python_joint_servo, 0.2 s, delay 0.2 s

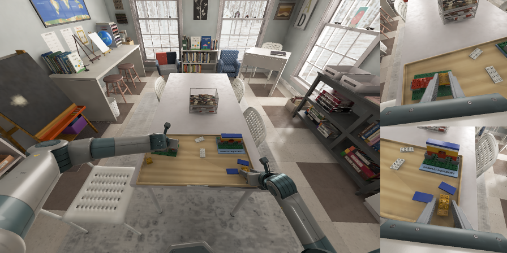R joints -15 28 1 133 -164 76 19, 478 -348 30, 64 -1 -77, -1 -100 0, 48. L joints 66 28 -93 106 -153 69 76, 677 54 76, 62 -15 -77, -25 -97 0, 30. Torso joints 716. Base. Camera 136 -8 712, 73 -7 -68, -9 -100 0
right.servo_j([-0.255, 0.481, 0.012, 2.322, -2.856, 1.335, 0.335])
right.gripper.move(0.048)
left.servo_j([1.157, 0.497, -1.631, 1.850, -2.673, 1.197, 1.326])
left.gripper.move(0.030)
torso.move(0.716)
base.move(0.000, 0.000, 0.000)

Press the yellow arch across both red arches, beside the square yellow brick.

right.servo_j([-0.257, 0.482, 0.013, 2.326, -2.855, 1.337, 0.336])
right.gripper.move(0.008)
left.servo_j([1.159, 0.494, -1.632, 1.842, -2.657, 1.195, 1.318])
left.gripper.move(0.000)
